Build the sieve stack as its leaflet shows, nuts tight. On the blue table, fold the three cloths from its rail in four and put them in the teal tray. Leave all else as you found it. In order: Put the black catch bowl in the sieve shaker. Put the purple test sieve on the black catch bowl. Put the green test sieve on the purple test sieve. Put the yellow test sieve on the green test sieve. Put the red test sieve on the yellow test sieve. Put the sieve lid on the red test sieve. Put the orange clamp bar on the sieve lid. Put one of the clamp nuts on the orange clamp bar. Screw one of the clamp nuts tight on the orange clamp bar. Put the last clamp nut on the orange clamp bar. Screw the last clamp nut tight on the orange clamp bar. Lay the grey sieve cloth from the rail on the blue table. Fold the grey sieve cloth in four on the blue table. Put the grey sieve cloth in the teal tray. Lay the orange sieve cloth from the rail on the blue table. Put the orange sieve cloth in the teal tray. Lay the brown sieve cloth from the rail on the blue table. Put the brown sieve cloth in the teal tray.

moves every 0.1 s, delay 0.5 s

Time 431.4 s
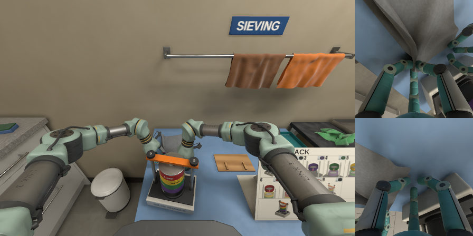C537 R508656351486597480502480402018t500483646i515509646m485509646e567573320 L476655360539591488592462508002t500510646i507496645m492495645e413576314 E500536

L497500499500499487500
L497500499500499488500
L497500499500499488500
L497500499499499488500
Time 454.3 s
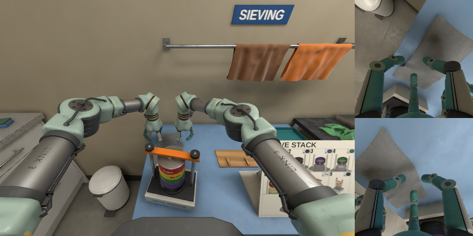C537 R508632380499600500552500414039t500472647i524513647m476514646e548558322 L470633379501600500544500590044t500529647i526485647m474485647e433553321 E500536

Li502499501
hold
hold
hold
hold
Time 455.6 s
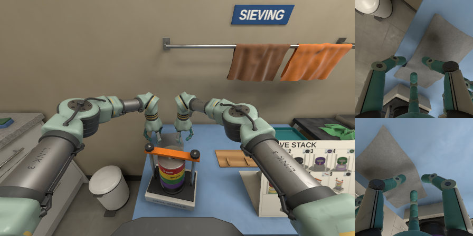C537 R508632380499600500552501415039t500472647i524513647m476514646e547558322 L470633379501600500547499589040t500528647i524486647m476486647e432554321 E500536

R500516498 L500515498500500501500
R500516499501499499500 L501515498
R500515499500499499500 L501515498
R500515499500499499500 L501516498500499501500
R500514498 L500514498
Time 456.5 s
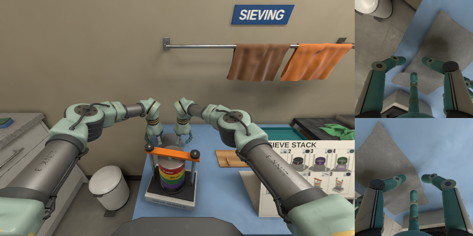C537 R508641381500600500554500416039t500472647i524513647m476514646e542565321 L470641379500600500546500589040t500528647i524486647m476486647e435559322 E500536

hold
R501498496500500500500
hold
hold
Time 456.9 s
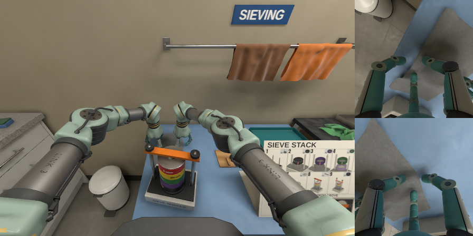C537 R507646381500600500554500416039t500472647i524513647m476514646e539569320 L470646379499600500546500589040t500528647i524486647m476486647e436562322 E500536

hold
hold
hold
R502498496
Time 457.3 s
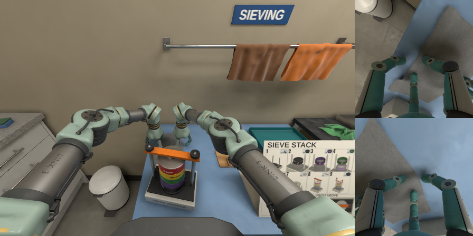C537 R507646381501600500555500416039t500472647i524513647m476514646e538569320 L470647379499600500546500589040t500528647i524486647m476486647e436563322 E500536

hold
hold
R502498496
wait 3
L500499498
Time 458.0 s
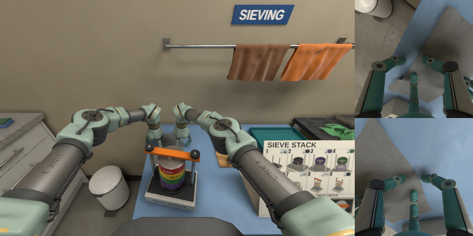C537 R507646381501600500555500416039t500472647i524513647m476514646e539569320 L470647379499600500546500589040t500528647i524486647m476486647e436563322 E500536

R501500496 L500500498
R501501496 L500501498
R501503496 L500502498
R501502496 L500502498
R502503496m499500500 L500502498
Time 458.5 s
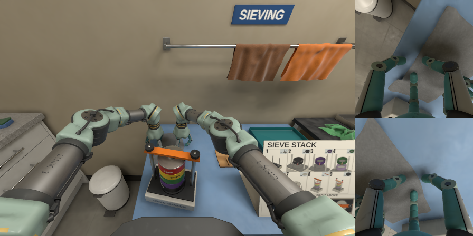C537 R507646381501600500555500416039t500472647i524513647m476514646e539569320 L470646379499600500546500589040t500528647i524486647m476486647e436563322 E500536

Rm499501501 L500502498500500501500t500500499
Lm499500500
hold
Rt500501500
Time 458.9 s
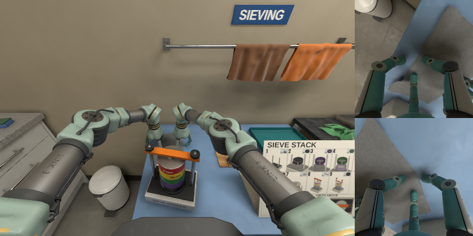C537 R507647381501600500555500416039t500472647i524513647m477513646e538570320 L470647379499600500546500589040t500528647i524486647m476486647e436563322 E500536

Rm498501501
hold
Lt500498500i496502499m503501500
Rm498502502 Lt500494498i491505496m508504497
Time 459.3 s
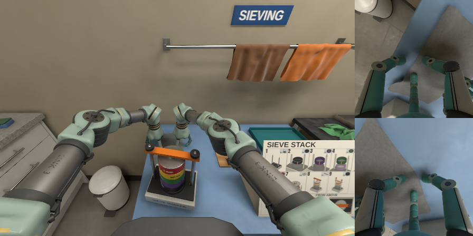C537 R507647382501600500555500416039t500472646i524513647m477513646e538570320 L470647379499600500546500589040t500528646i524486647m476486646e437564322 E500536

R501502496t500502500i496498499m502499500 Lt500489496i485509493m514508494
Rt500508497i489494495m510495496 L501501498t500487495i483510492m516510492
R500502496t500514495i482490492m517490493 Lt500489496m513508494
Rt500514494i483490491m517490492 L502500498t500492498i492504497
R500500496t500510497i488494495 L502500498t500494499i495503499m506503498
R500500496t500507499i493496498m507496498 L502500498i494502498m507503498
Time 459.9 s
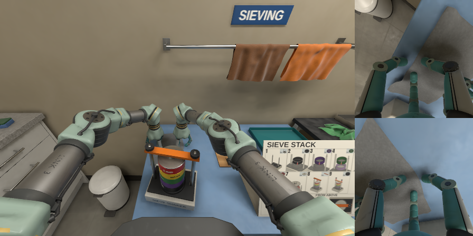C537 R507647381501600500555500416038t500473646i523513647m477513646e538570320 L470648379499600500546500589024t500522644i516491643m483490643e437564322 E500536

R500501496 L502501498t500496499i493503497m508503497
R500502496t500505498i493497497m508497497 Lt500495499i492503497m509504497
R500503496t500507497i492496496m509496496 L502501498t500494498
R499503496i491496496 L502502498i491503496m510504496
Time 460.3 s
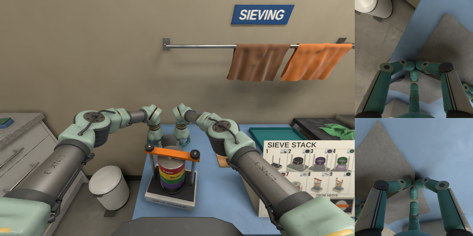C537 R507648381501600500555500416004t500488641i507503639m492504640e538571319 L471648379499600500546500589004t500512641i507497640m491496640e437564322 E500536

Lt500493497i490504495m510505495
R499502496 L502503498m511505495
Rt500507497i491495496 L502502498
R499502495 L502503498
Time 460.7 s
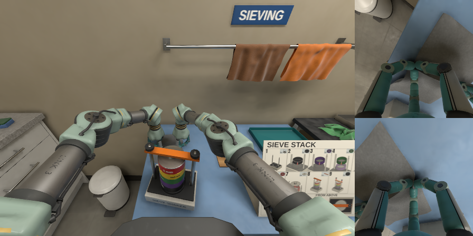C537 R506648382501600501555500416002t500489642i507503640m492504641e536571319 L471648379499600501546500589003t500511642i507498641m491496641e438564322 E500536

R499502495m509495495 L502502498t500493497
Ri490495495m510495495 L502502498
R499502496t500508497 L502502498i489504495
Rm510495495 L502502498t500493497m512506494
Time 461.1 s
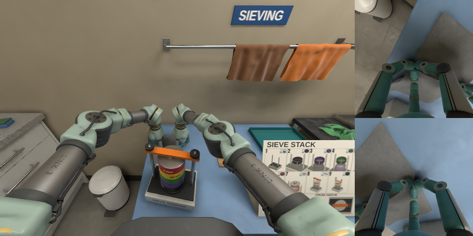C537 R506648382501600501555500416002t500489643i507503641m492504641e534572319 L472648380499600501546500589002t500511643i507498641m491496642e438564322 E500536

R499502496 L502502498i489504494
Rt500508496i490494494m511494494 Lt500492497
Ri489494494 Lt500492496m513506493
Rt500508496 Li488505494
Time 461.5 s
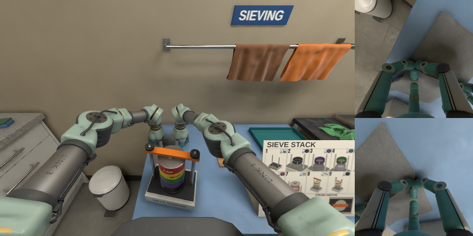C537 R506648382501600501555500416002t500489643i506503641m492504642e534572319 L472648380499600501546500589002t500511643i507498642m491496642e439564322 E500536

Lt500492496
R501501496
Rm512494494 Lt500491496i488504493m514507493
hold
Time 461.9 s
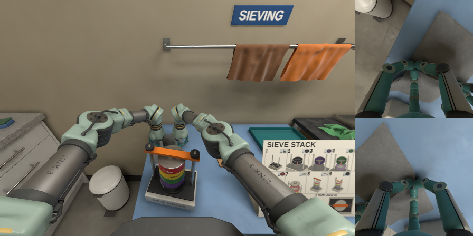C537 R505648382501600501555500416002t500490643i507504642m492504642e533572319 L472648380499600501546500589002t500510644i507498642m491496643e439564322 E500536

hold
Rt500509495 Lt500491495i488504493
hold
hold
hold
hold
hold
Rm512493493
hold
hold
hold
hold
hold
hold
hold
hold
hold
hold
Ri489494494
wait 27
R501501496 L500501497
R501500496
R502499495 L500499497
R502497495 L500498498
R502495495t500510495 L500496497
R501493495 L501493497
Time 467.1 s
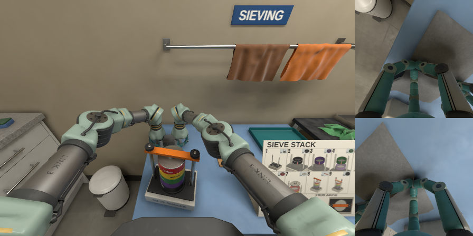C537 R505648382501600500555500416001t500490644i506503642m492504643e533572319 L472648380499600501546500589001t500510644i506500642m491496643e439564322 E500536

R501490496m513494492 L501490497i488503493
R501488495i489494493 L500488498m514508492
R501486495t500510495 L500487497
R502486495 L500487497
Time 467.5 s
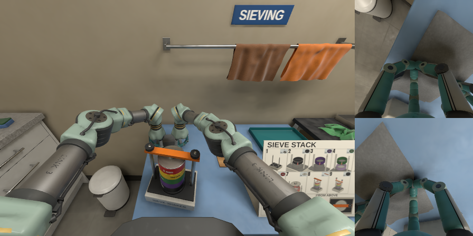C537 R505647381501600500555499416001t500490644i506502642m492503643e536570319 L472647379499600500546500589001t500510644i506501642m491496643e438564322 E500536

R502485495 L500485497
R502484495i488494493 L500485498
R501484495 L500485497
R501486495t500510494 L501486497
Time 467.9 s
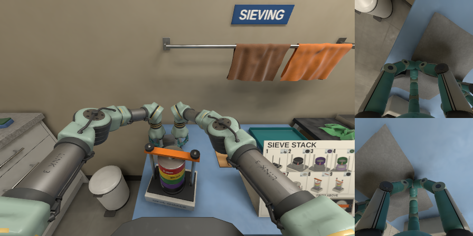C537 R505644380501600500555500416001t500490644i506503642m492504643e539567320 L472644379499600500546500589001t500510644i506501642m492496643e437561322 E500536

R501487496m514493492 L500487497
R501490496 L500489498
R501493497
hold
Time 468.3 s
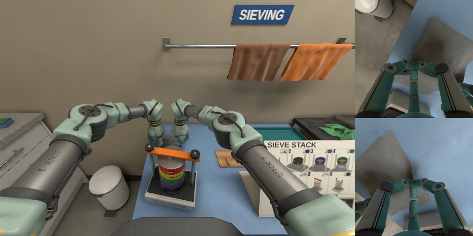C537 R505640380501600500555500416001t500490644i506503642m492504643e542563321 L472640378499600500546500589001t500510644i506501642m492496643e436558322 E500536

Rt500511494
hold
hold
hold
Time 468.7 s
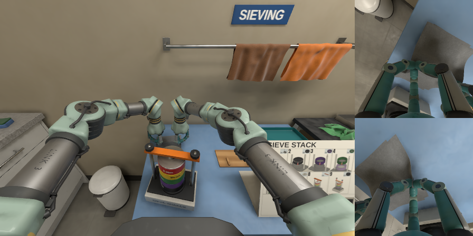C537 R505636379501600500555500416001t500490644i506503642m492503644e543561321 L472636378499600500546500589001t500510644i506501642m492496643e435555322 E500536

hold
R501499498
hold
hold
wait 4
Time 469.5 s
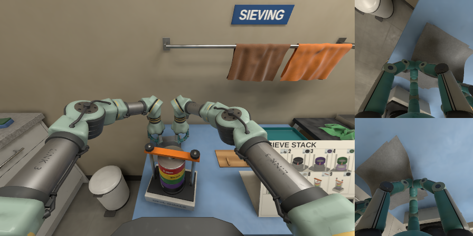C537 R505636380501600500555500416001t500490645i506503642m492503644e543561321 L472636378499600500546500589001t500510644i506501642m492496643e435555322 E500536

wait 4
L501498498
R501496497500500501500 L501496498
R501494497500500502500 L500494498500500499500
R501491497500500504500 L500491498500500498500
R502489497500500504500 L500489498501500497500
R502488497500500505500 L500488498501500497500
R502488498500500505500 L500488498500500497500
R501488498500500505500 L500488498500500497500
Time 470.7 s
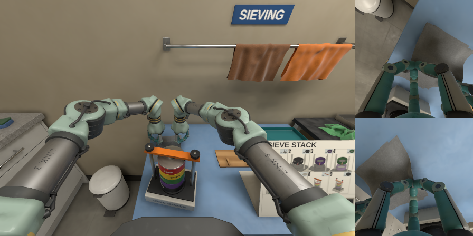C537 R505636379500600500555500416001t500490645i506503643m492503644e543561321 L473636378499600500546500589001t500510644i506501642m492496643e435555322 E500536

R502488498500500505500 L500488498500500497500
R501489497500500505500 L500488498500500497500
R501490497500500504500 L500489498500500497500
R501492497499500503500 L500491498
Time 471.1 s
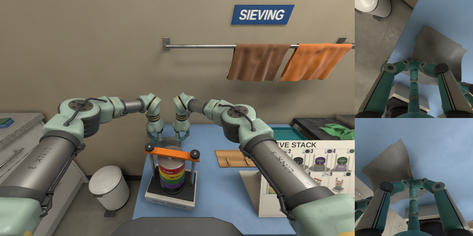C537 R505632379495600500555503416001t500490645i506503643m492503644e548558322 L472632378502600501546498589001t500510644i506501642m492496643e432553321 E500536

R501493498499500503500 L500494498
L500496498500500499500
hold
hold
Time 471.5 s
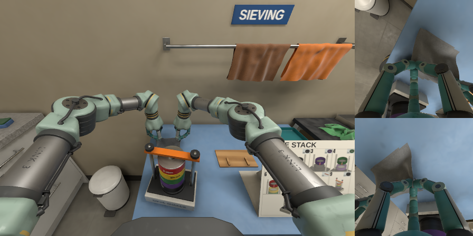C537 R505629379489599500555506416001t500490645i506503643m492503644e552557322 L472629378506600501546497589001t500510644i506501642m492496643e430551321 E500536

hold
hold
hold
hold
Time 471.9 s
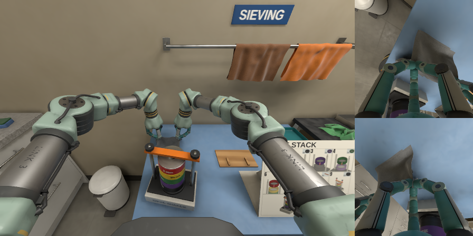C537 R505627379487599499554507416001t500490645i506503643m492503644e553556322 L472627378507600501546496589001t500510644i506501642m492496643e429551320 E500536

hold
hold
hold
hold
hold
